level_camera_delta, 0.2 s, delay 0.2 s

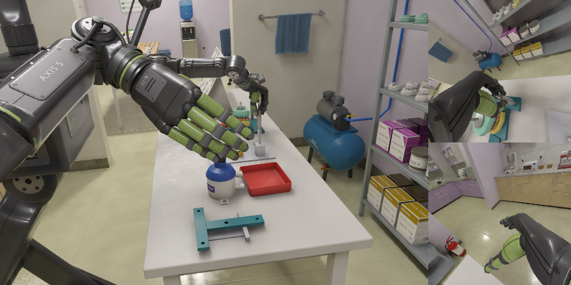R 7 168 444, 70 66 27, 36 0 -93, 96, tips 15 -12 123, 21 106 124, 4 106 125, -13 107 122, -28 104 102. L 150 408 1184, 1 100 7, -76 5 -65, 8, tips 17 -32 124, 24 -56 125, 5 -54 125, -10 -43 56, -22 -42 51. Base. Camera 497, -2 41 91, 100 6 0

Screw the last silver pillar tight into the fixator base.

R500500500500500500500t500500500i500500500r500500500 L500499501500513500492t494475490i498512496m500514492r500500500l500500500 B500500500
